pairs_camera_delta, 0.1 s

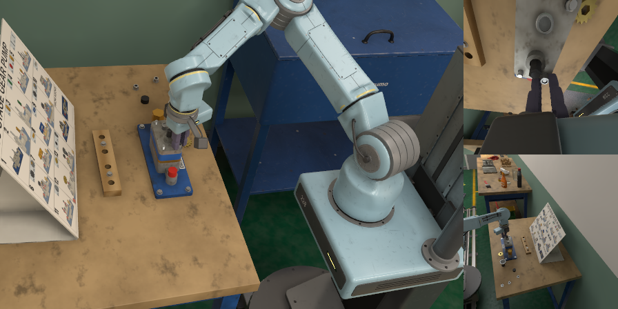R -125 -26 1394, -17 70 69, 72 -39 57, 12. Camera 1071, 17 -70 -69

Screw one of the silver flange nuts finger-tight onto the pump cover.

position x=-2 y=-1 z=+3 rotation rx=-5.0 ry=+18.1 rz=+17.9 grip=-12
